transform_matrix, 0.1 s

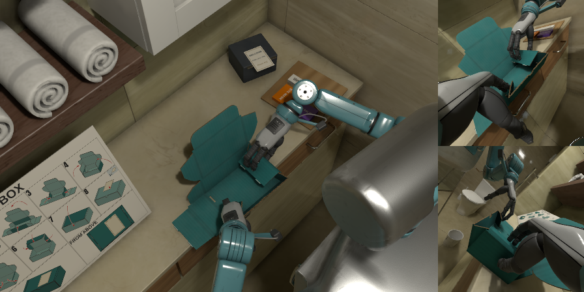R 437 -139 909, 3 37 -93, 5 93 37, 44, tips 16 19 124, 22 78 125, 4 80 125. L 340 32 908, -10 -21 -97, -91 41 0, 96, tips 15 12 123, 20 -103 125, 4 -106 125. Base. Camera 30 366 2010, 40 -35 -84, -71 -71 -4
right matrix: -0.998 0.051 0.032 0.437 0.059 0.928 0.367 -0.139 -0.011 0.369 -0.930 0.909; gripper: 0.044; thumb: 0.016 0.019 0.124; index: 0.022 0.078 0.125; middle: 0.004 0.080 0.125
left matrix: -0.397 -0.913 -0.100 0.340 -0.888 0.409 -0.211 0.032 0.233 0.005 -0.972 0.908; gripper: 0.096; thumb: 0.015 0.012 0.123; index: 0.020 -0.103 0.125; middle: 0.004 -0.106 0.125
base: 0.000 0.000 0.000

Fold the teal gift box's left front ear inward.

right matrix: -0.998 0.063 0.024 0.437 0.067 0.938 0.340 -0.139 -0.001 0.341 -0.940 0.896; gripper: 0.030; thumb: 0.016 0.026 0.123; index: 0.021 0.071 0.124; middle: 0.004 0.076 0.126
left matrix: -0.398 -0.913 -0.094 0.330 -0.892 0.409 -0.192 0.023 0.214 0.007 -0.977 0.903; thumb: 0.015 0.013 0.123; index: 0.021 -0.108 0.124
